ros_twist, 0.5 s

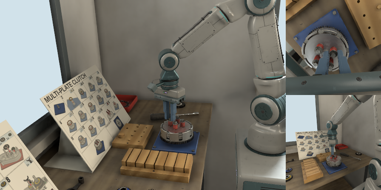R 422 66 929, 0 -1 -100, 89 -45 0, 18. Base. Camera 230 1056 1402, 27 -90 -35, -96 -26 -6

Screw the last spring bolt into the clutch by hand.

twist: {linear: {x: 0.000, y: 0.000, z: 0.000}, angular: {x: 0.02, y: 0.00, z: 2.18}}
gripper: {position: 0.018}
cmd_vel: {linear: {x: 0.000, y: 0.000}, angular: {z: 0.000}}
